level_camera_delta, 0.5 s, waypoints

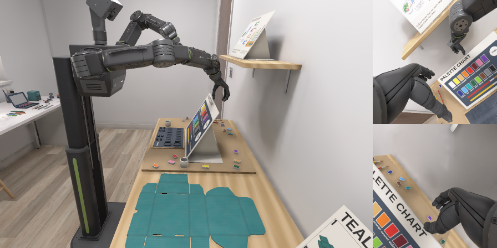R 183 267 1103, -16 99 0, 97 16 20, 42, tips 13 13 104, 18 67 105, 3 68 105, -10 66 102, -23 67 92. L -13 103 1260, 0 100 0, -100 0 1, 81, tips 13 10 103, 18 -89 104, 3 -89 105, -11 -90 102, -24 -88 86. Base. Camera 563, 1 36 93, 100 -3 0

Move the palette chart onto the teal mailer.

R471549500500500500484t500507500i500490500m500490500r500491500l500495500 L500500500 B500500500
